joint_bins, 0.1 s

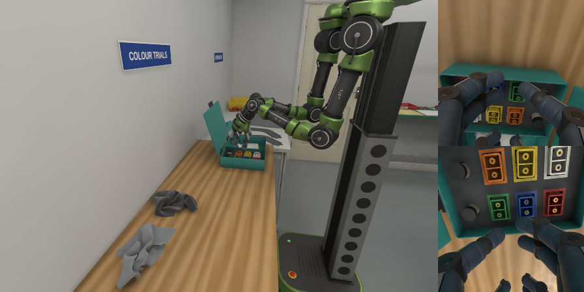R joints -22 0 109 -12 -71 -157, 502 -68 1023, 0 5 -100, -100 0 0, 13, tips 0 -16 146, 12 14 147, -12 14 146. L joints -28 4 106 -16 -72 -152, 503 26 1022, 0 -6 -100, 100 -1 0, 16, tips 0 17 146, 12 -16 147, -12 -16 147. Torso joints 799. Base. Camera 384 1162 1494, 19 -90 -38, -98 -20 0

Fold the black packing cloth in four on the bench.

126 129 127 127 128 129 25 128 128 128 128 128 128 128 128 128 130 127 128 129 129 127 32 128 128 128 128 128 128 128 128 128 128 131 138 128
